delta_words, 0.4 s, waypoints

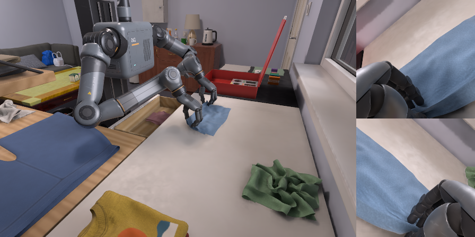R 61 418 762, -4 100 2, 92 5 -39, 13, tips 17 32 124, 25 61 125, 6 61 125, -14 61 121. L 155 418 975, -5 100 0, -92 -4 40, 12, tips 17 -32 124, 25 -61 125, 6 -61 124, -14 -60 121. Base. Camera 1199, 0 47 88, 100 0 0

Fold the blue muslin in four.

R left 4 away 2 tipright 1 open 8t500496500i500505500m500504500r500505500 L left 4 away 2 open 8t500505500i500496500m500496500r500495500 B500500500
